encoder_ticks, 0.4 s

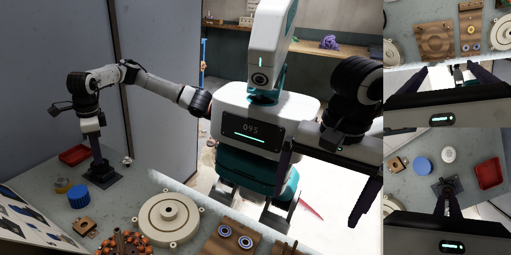R joints 137 63 -122 94 -70 100 -119, 434 -398 78, 0 0 -100, -57 -82 0, 11. L joints 155 39 -123 96 137 -99 46, 382 220 198, 0 0 -100, 0 -100 0, 128. Torso joints 196. Base. Camera 805 194 574, -73 -46 -51, -54 84 2
3611,2770,660,3113,1254,3189,691,11,3806,2488,645,3137,3610,917,2573,128,196,0,0,2048

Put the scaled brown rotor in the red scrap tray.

3613,2769,662,3111,1255,3192,690,0,3806,2488,645,3137,3610,917,2573,128,196,0,0,2048
